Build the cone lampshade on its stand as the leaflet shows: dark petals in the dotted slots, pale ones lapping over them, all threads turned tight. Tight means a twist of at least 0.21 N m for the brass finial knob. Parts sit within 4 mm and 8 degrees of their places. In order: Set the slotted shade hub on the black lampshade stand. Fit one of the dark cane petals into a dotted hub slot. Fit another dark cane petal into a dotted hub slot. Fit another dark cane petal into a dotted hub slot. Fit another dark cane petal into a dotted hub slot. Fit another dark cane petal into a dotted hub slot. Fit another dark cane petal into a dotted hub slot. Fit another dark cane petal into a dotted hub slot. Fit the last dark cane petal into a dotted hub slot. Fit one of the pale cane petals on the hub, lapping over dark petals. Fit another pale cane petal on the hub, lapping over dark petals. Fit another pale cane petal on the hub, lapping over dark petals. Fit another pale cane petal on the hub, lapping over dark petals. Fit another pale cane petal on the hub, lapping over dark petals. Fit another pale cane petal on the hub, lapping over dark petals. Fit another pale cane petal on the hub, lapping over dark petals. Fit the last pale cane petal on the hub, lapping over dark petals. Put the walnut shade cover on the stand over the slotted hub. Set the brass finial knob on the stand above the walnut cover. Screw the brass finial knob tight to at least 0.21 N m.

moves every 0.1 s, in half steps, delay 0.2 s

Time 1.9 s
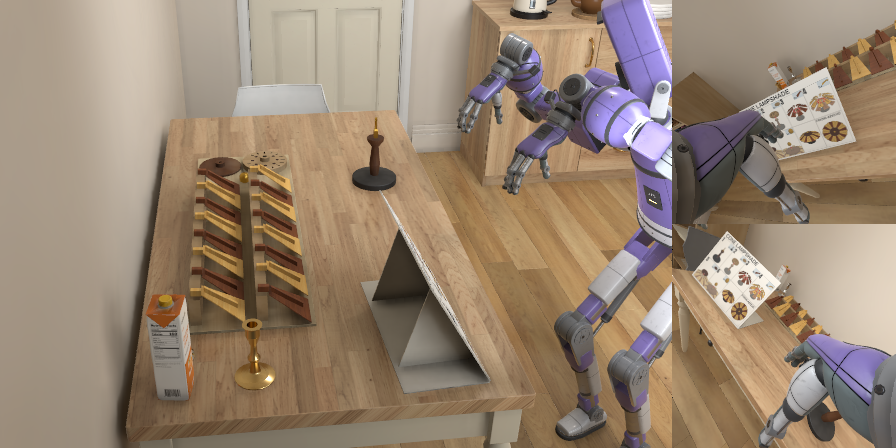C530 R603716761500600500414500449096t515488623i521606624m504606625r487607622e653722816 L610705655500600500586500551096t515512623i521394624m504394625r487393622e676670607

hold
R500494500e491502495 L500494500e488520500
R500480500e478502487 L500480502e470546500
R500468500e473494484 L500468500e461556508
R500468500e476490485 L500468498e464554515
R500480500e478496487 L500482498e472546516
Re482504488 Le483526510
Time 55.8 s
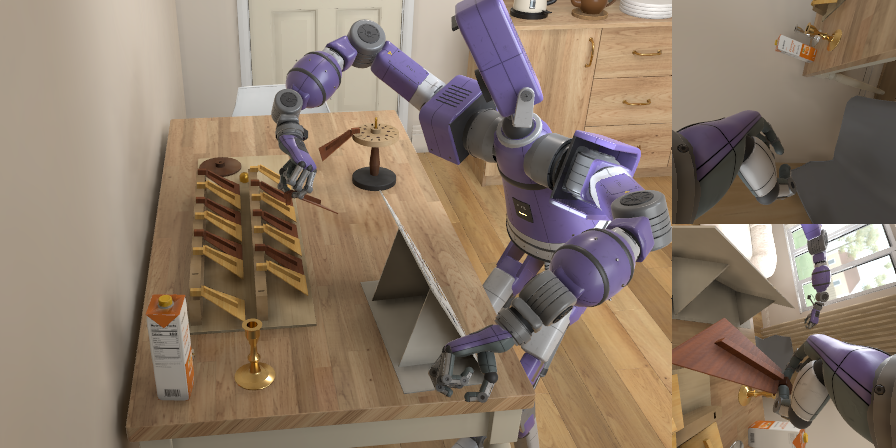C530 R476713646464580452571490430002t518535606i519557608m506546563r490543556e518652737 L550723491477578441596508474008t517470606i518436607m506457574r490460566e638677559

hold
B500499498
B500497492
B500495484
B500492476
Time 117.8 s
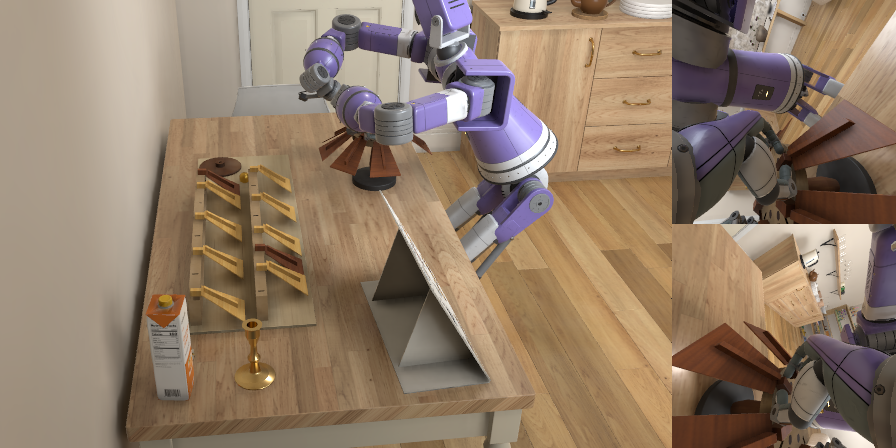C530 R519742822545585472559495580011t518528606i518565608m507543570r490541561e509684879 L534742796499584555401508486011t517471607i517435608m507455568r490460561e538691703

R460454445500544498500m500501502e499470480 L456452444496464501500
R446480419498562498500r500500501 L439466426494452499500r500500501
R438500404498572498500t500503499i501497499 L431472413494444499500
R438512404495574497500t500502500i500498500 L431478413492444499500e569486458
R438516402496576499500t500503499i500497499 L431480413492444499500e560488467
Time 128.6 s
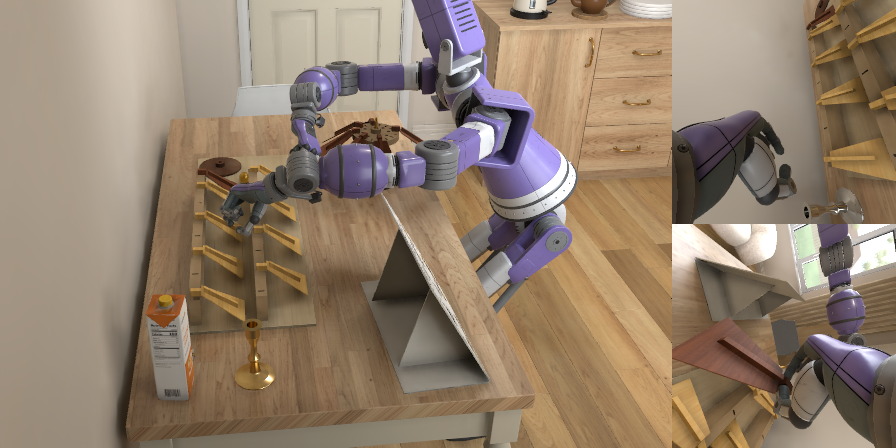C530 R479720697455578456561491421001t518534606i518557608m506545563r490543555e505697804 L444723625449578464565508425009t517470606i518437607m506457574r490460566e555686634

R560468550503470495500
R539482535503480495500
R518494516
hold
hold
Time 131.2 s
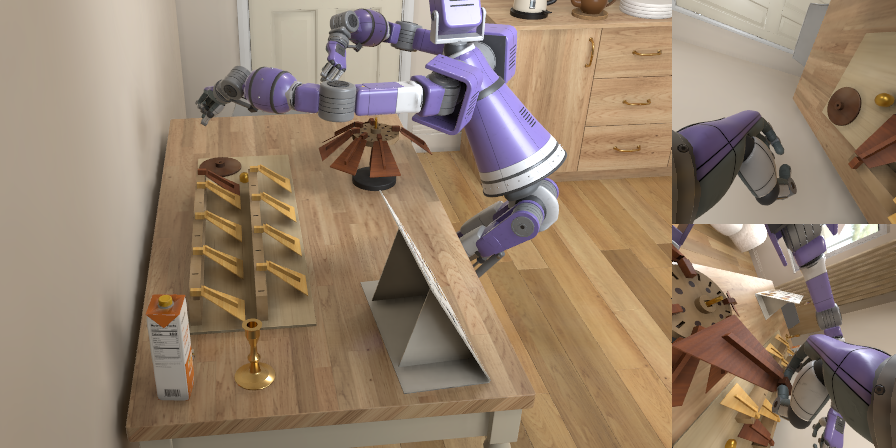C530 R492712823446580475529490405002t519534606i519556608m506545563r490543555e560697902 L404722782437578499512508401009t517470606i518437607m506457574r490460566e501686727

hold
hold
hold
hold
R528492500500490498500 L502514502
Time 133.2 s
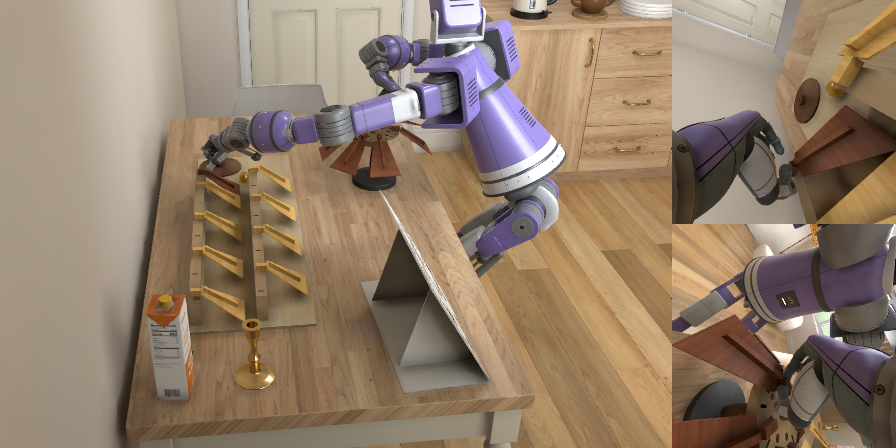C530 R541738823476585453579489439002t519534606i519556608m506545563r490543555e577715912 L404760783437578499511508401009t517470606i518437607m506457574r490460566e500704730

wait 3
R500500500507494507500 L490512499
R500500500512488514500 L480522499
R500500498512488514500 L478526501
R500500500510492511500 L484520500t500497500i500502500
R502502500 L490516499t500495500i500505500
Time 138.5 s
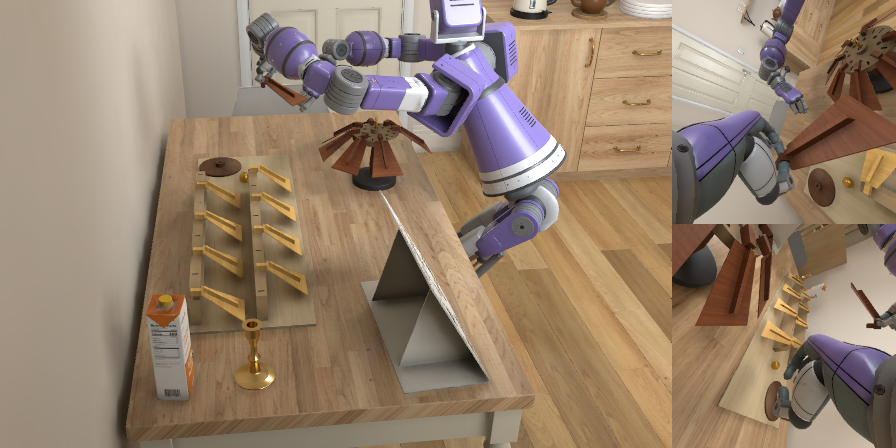C530 R467744848442580515478502402005t518533607i518562608m506543574r490540566e561708901 L451694791463591517456500410001t518466607i519443608m506455563r490457556e507676720

R472524486501516504500
R491508493
L500500502
hold
hold
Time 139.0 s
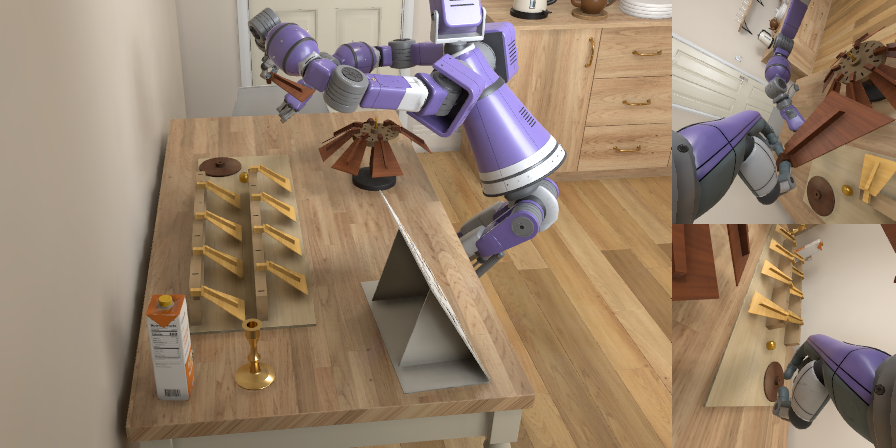C530 R459749846443579523464501407005t518533607i518562608m506543574r490540566e556710895 L452694791465592518454500411002t519466607i518443608m506455563r490457556e507676720

hold
B500501502
B499503510
B499507520
B498511531
B498514541
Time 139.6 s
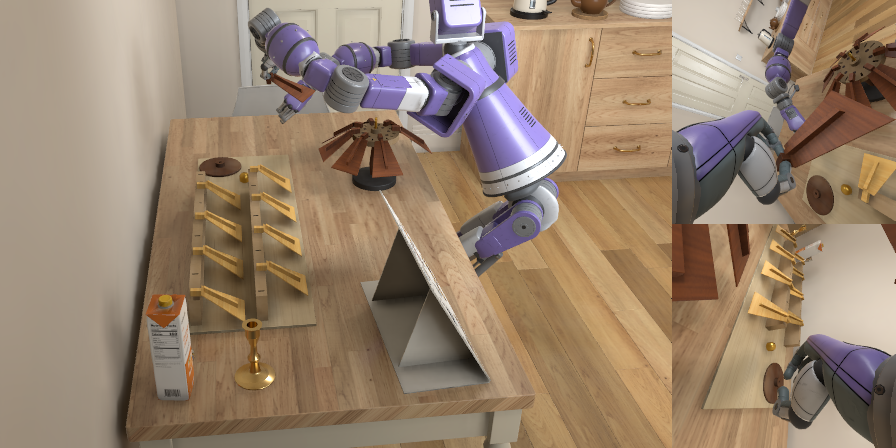C530 R459749844443579522465501406005t518533607i518562608m506543574r490540566e555710894 L452694789465592517455500411002t519466607i518443608m506455563r490457556e507676718

B497516550
B496519557
B495521563
B495523569
B495525575
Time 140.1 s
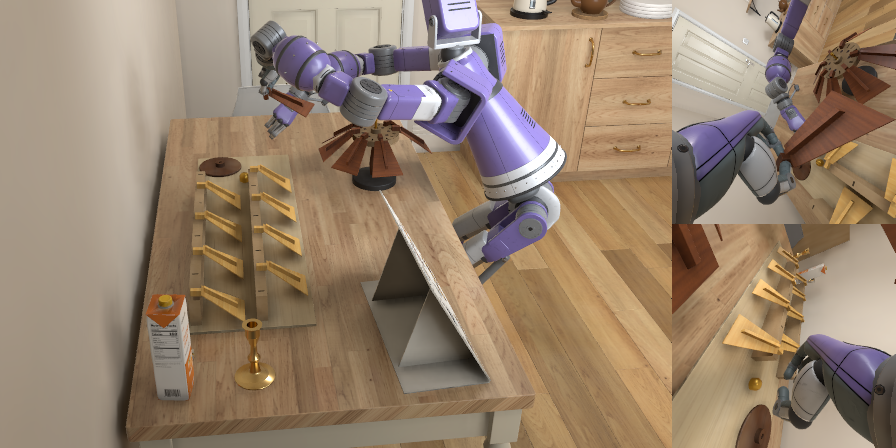C530 R450749805440579511483501401005t518533607i518562608m506543574r490540566e533710870 L454694751462592510473500404002t519466607i518443608m506455563r490457556e524676688

B494526578
B494526579
B494526579
B494526578
B494525576
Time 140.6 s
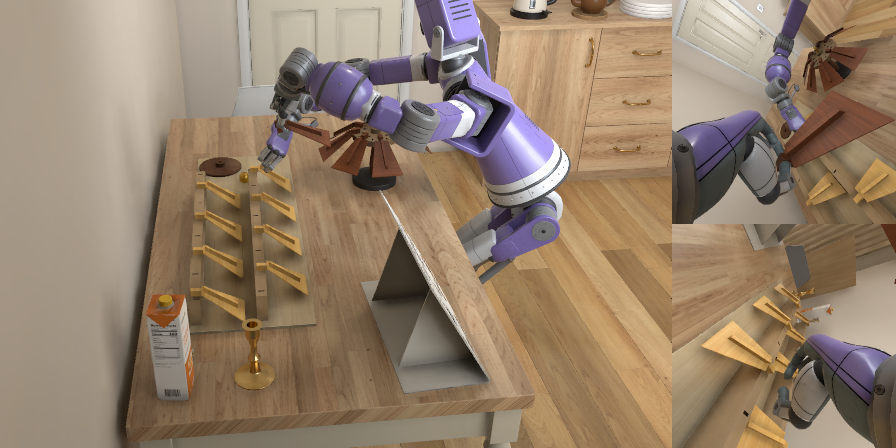C530 R451749744439579494512502401005t518533607i518562608m506543574r490540566e512710830 L470694693461592499502500400002t519466607i518443608m506455563r490457556e556676653

B495524572
B496522567
B496520560
B496517551
R500500502 B497514544
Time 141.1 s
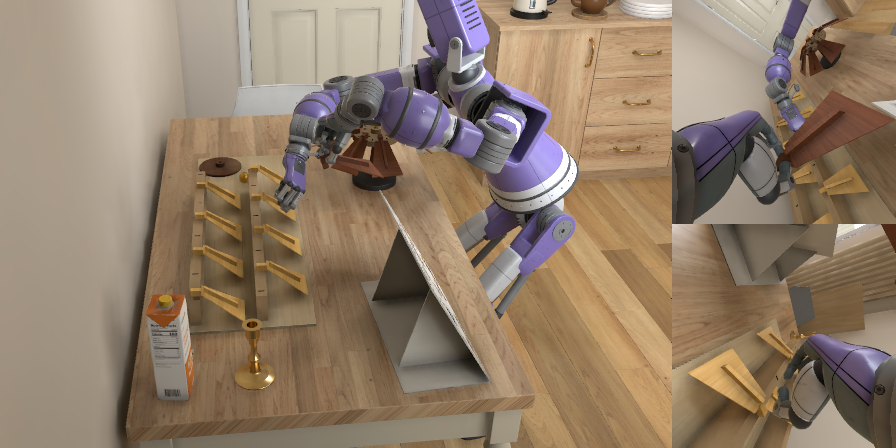C530 R468749690443579478539502408005t518533607i518562608m506543574r490540566e503710790 L500694646462592489528500404002t519466607i518443608m506455563r490457556e592676631

B498511533
B499508523
B500504513
hold
Lt501482489
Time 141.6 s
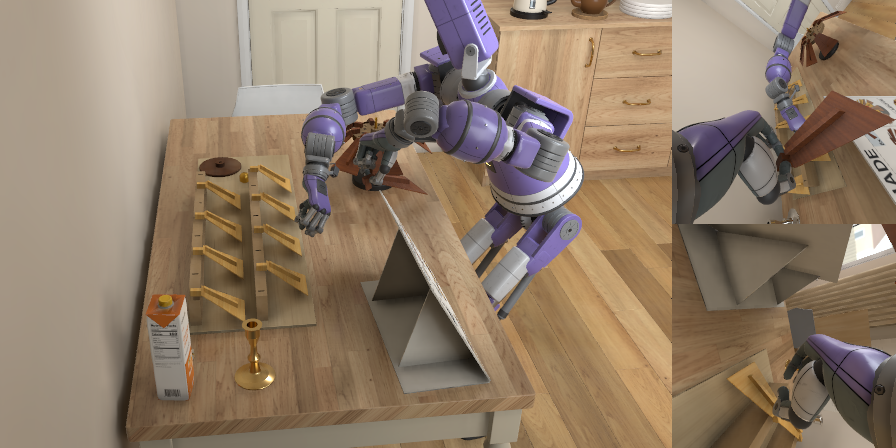C530 R481749666447579470550502414005t518533607i518562608m506543574r490540566e503710773 L519694627464592484541500409002t519466607i518443608m506455563r490457556e609676625

hold
hold
hold
R477510481500516500500
R452518462500532502500
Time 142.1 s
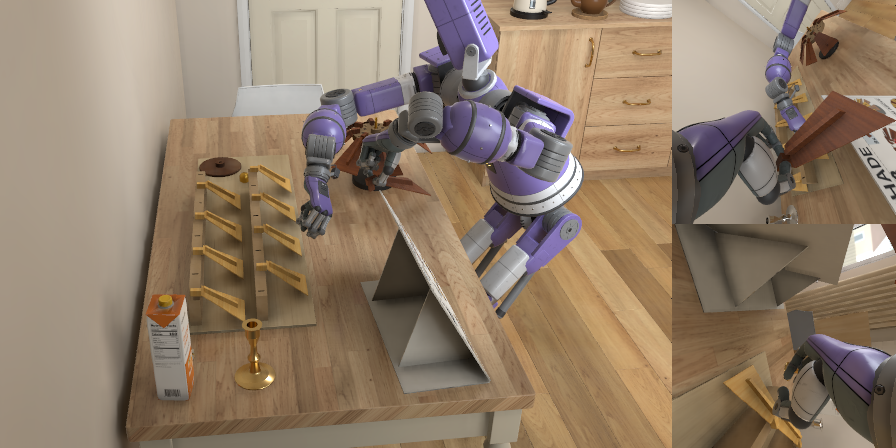C530 R481749666447579470551501414005t518533607i518562608m506543574r490540566e503710773 L519694627464592484541500409002t519466607i518443608m506455563r490457556e609676625

R440526448498540502500
R436528446498542502500
R450530461498532502500
R468528476498518502500
R482522490500508502500
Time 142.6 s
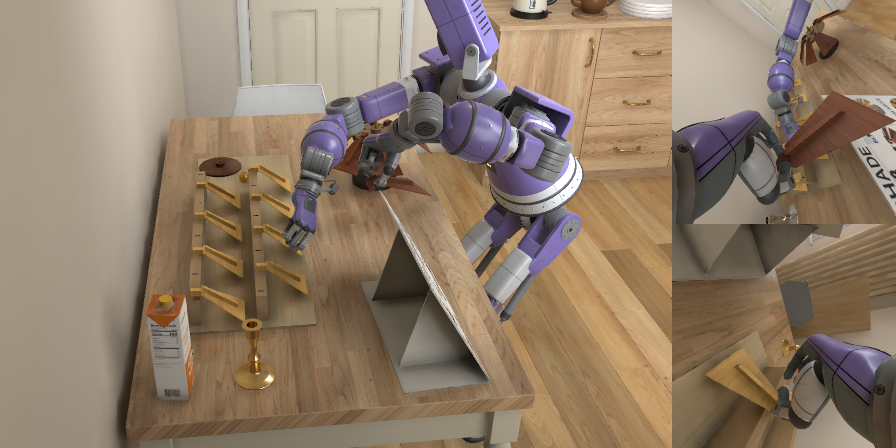C530 R468755656440579487523501403005t518533607i518562608m506543574r490540566e510712755 L519694627464592484541500409002t519466607i518443608m506455563r490457556e609676625

R492516497
hold
hold
hold
R498500500
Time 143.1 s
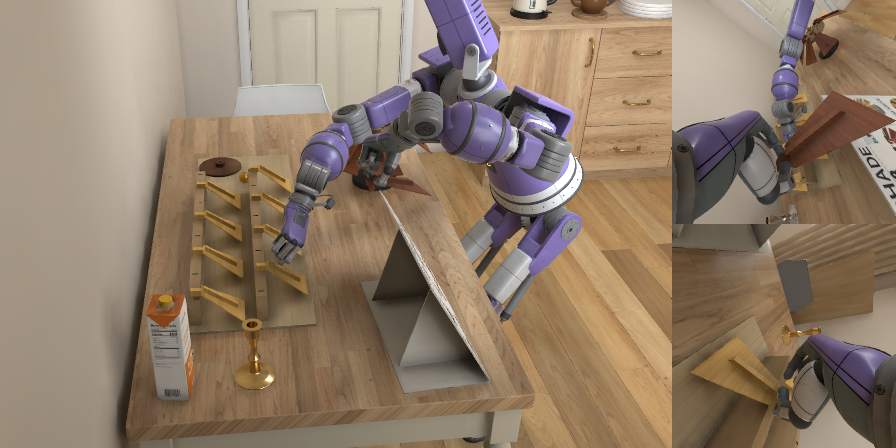C530 R465759654438578490518502402005t518533607i518562608m506543574r490540566e512713752 L519694627464592484541500409002t519466607i518443608m506455563r490457556e609676625

hold
hold
hold
R490510497
R481520497
R479524495
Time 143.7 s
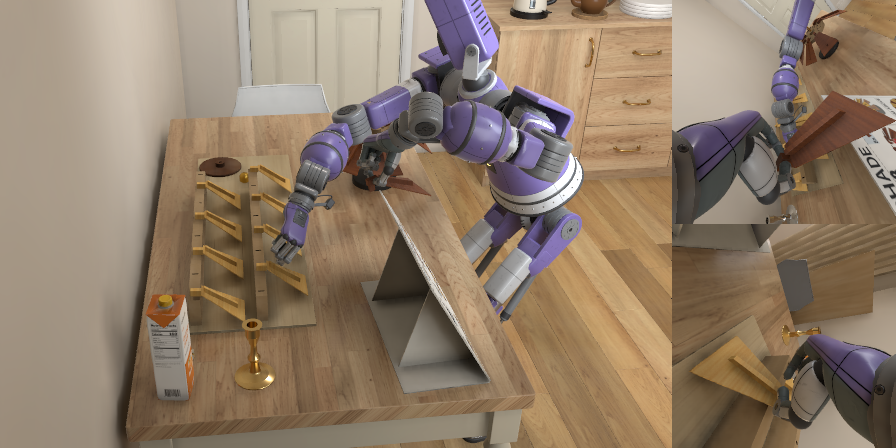C530 R464760654438578490518502402005t518533607i518562608m506543574r490540566e512713751 L519694627464592484541500409002t519466607i518443608m506455563r490457556e609676625

R483520496t500503500i500497500
R488514498t500505500i501495500
R492508499
R498504498t500499500i501495500
Rt500497500i500495500 Lt500482489
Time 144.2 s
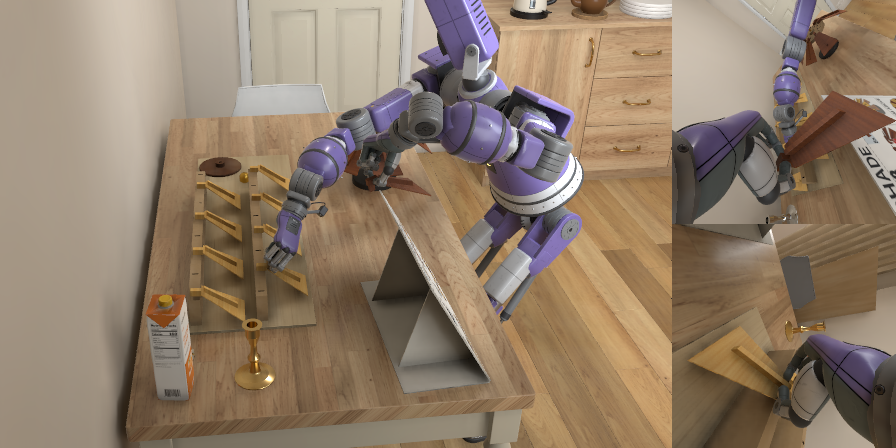C530 R460764653438578490518502402000t518536607i519558608m506543574r490540566e515714746 L519694627464592484541500409002t519466607i518443608m506455563r490457556e609676625

R498504500t500500499i500498499
Rt501509495i501494496m500500498r500500498
Rt502516491i503489492m500500497r500500497 L501498506
R498494502t502517491i503486491m500500497r500500497 L503490536500506500500
R500484502t502518490i503485490m500500497r500500497 L506482570500514502500
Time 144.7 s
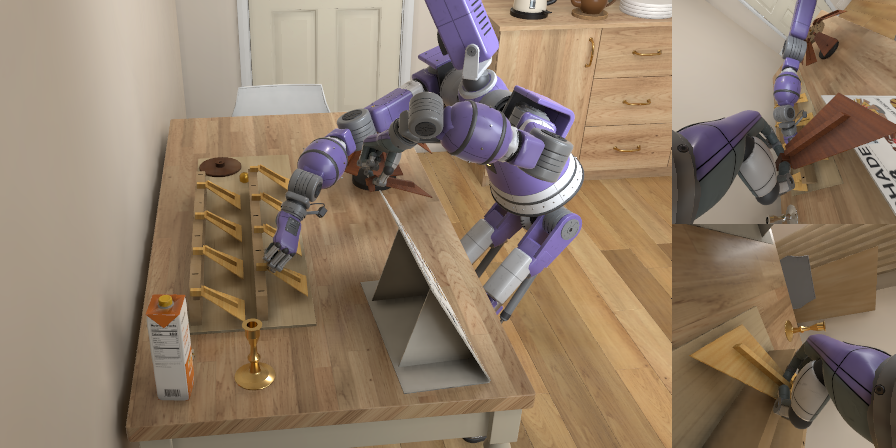C530 R460765653438578490518501402000t518536605i519555607m506543573r490540565e515715746 L519694627464592484541500409002t518466607i518443608m506455563r490457556e609676625

R500468500i503484490m500500497r500500497 L510492600498518502500
R500456502m500500497r500500497 L512510617498520502500
R499444518500500498500m500500497r500501497 L513524623500522502500
R500438540501498496500e461468556 L513528623500524502500e496498501
R498440571501496494500m500500497r500501498 L513530623500524502500
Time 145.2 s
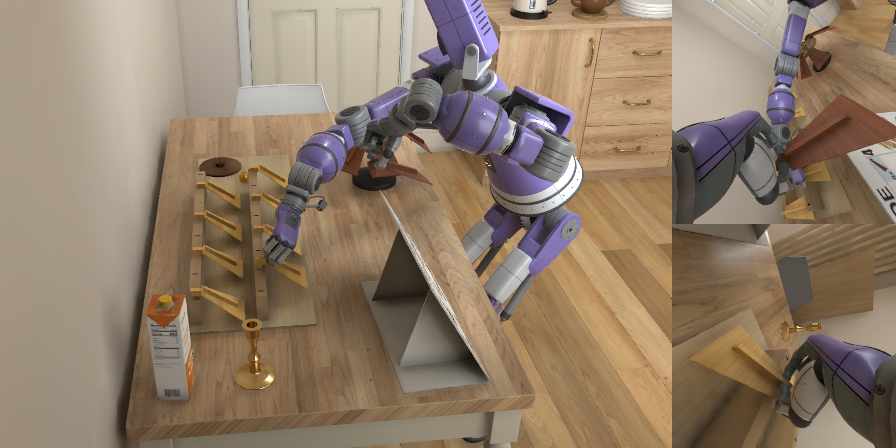C530 R460757653438578490518502402000t518537606i520555608m507544568r490541560e512711750 L522693650461591488528499404002t517466607i518443608m506455563r490457556e611676624

R498448599501494492500 L514530627500524502500
R496458614501492492500m500500497r500501498 L513532625500522502500
R496462618501492492500 L513532623500522502500
R498464617503492490500 L515532621502524502500e451488513
R498466617503492490500i503484489m500501499 L517530623502524502500e444482518
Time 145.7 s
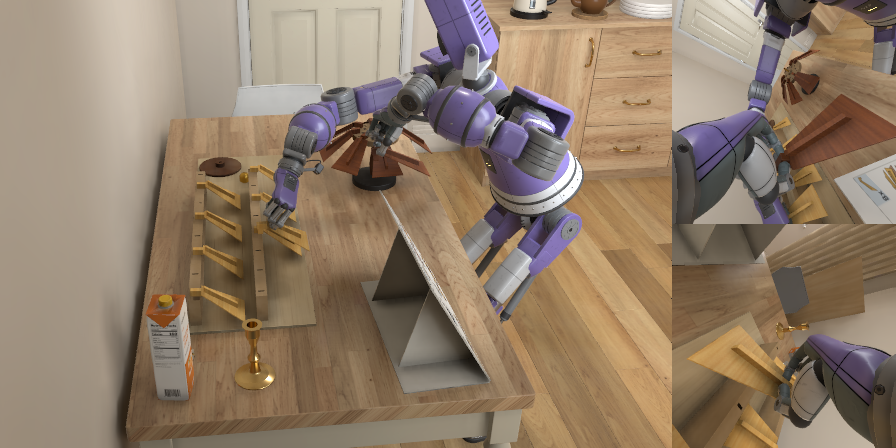C530 R459743677443581488523501403000t518537606i520555608m507544564r490542556e501706779 L525702684457590495507498400002t517466607i518443608m506455563r490457556e604674626

R496466616503492490500 L517530623500524502500e435482523
R496466616503492490500 L515530621500524502500e426480533
R496466620503492492500 L517532623500524502500
R496466620503492492500e521480592 L517530623503522504500
R498466617503492490500 L519532623503522504500
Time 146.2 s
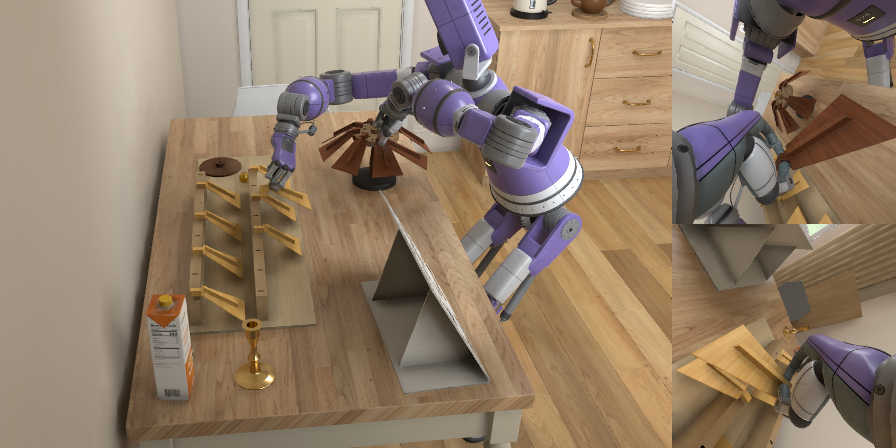C530 R459734708451586486530501404000t518537606i519555608m507545563r490543556e502703806 L529710718456590505485498401002t517466607i518443608m506455563r490457556e585668634

R496464618503492490500 L519532625501524504500
R496468616503492492500 L517532621500524502500
R496466616503492492500 L517530619502524502500
R498466615503492492500 L519532621503524504500
R497470607503492492500 L519532621503524504500
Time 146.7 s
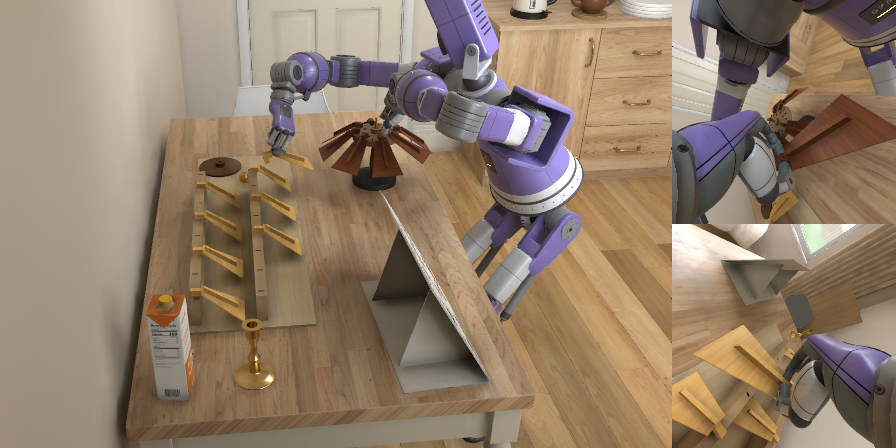C530 R459725740458589484537501407000t518537606i519555608m507545563r490543556e510698827 L534719751456589515464498407002t517466607i518443608m506455563r490457556e561663655

R496480589501494494500 L519532621503524504500
R497490563501496496500 L519534619503522504500e445528611
R498496533 L518536617503522504500e446566604
L518538613502522502500e454580605
R500500500 L513538591502518502500e471566585
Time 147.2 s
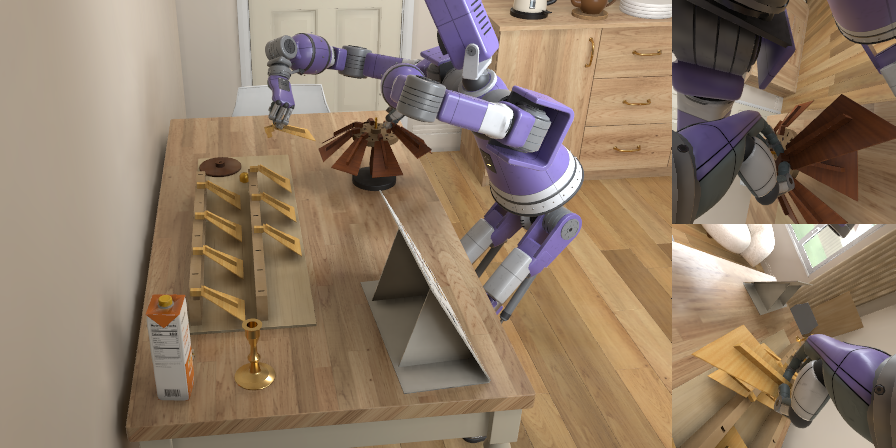C530 R458719763464592483542500409000t518537606i519555608m507545563r490543556e516697836 L540728785458587526444497417002t517466607i518443608m506455563r490457556e544670685

L509536565503514504500e481564563
R500500500500500498500e500502498 L503530538e489556534
Re500492500 L500520516e494540517
L498510502500500500500
hold
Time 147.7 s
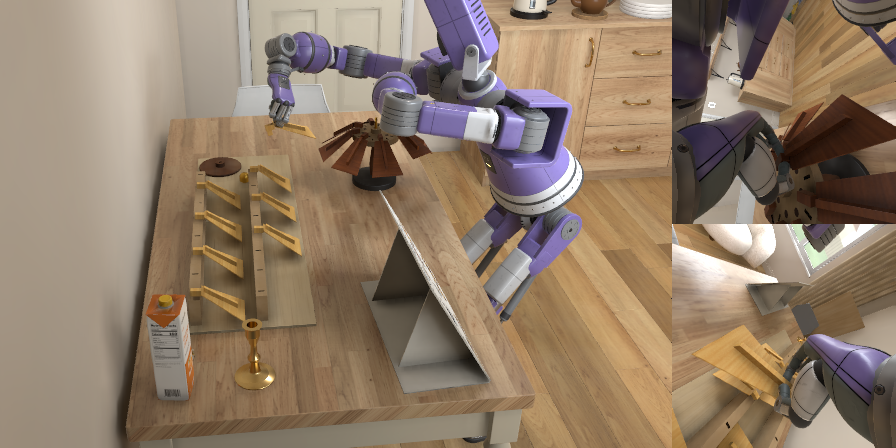C530 R458719763465592483542499409000t518537606i519555608m507545563r490543556e516696836 L543737804460586532434497425002t517466607i518443608m506455563r490457556e540686699

hold
L498500500
hold
hold
hold
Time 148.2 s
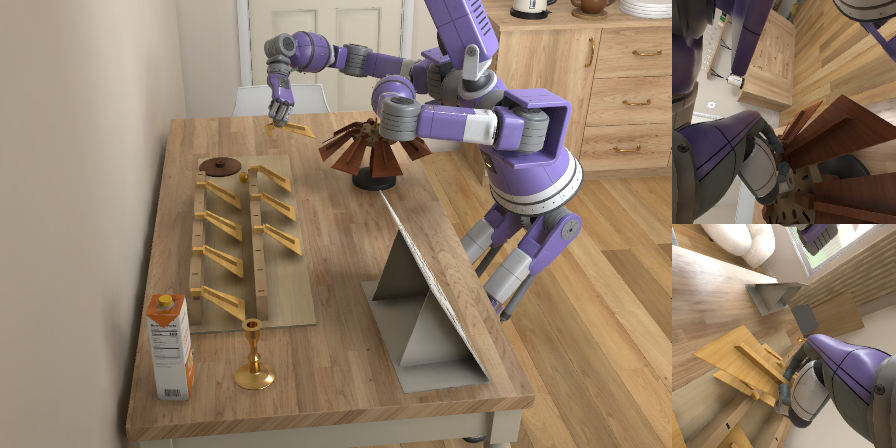C530 R458719763465592483542499409000t518537606i519555608m507545563r490543556e516696836 L543738804461586532434497425002t517466607i518443608m506455563r490457556e540687699

hold
L500500500503492495500e499516492
L500500502509484491500e498534488
L500500502509484491500
L500502500507488493500
L502504500503494495500e499516496
L500504500e500522498
